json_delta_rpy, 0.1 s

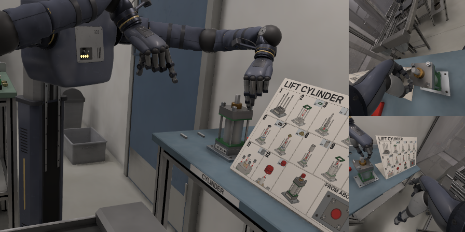R 467 -108 254, 2 26 -97, 100 -5 0, 72, tips 15 -12 123, 15 106 124, 6 44 74, -10 40 66, -21 39 60. L 631 164 173, 6 1 -100, -11 99 0, 7, tips 15 -31 124, 16 -63 125, 7 -43 67, -10 -41 59, -22 -40 53. Base. Camera 1055 -956 427, -51 82 -26, 84 54 9

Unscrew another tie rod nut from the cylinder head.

{"left": {"position": {"x": 0.1, "y": -0.3, "z": -1.3}, "rotation": {"roll": -0.1, "pitch": -0.3, "yaw": -10.1}, "grip": 0.09, "thumb": {"thumb_x": 0.0, "thumb_y": 1.3, "thumb_z": 0.0}, "little": {"little_x": 0.1, "little_y": 1.0, "little_z": 0.4}}}
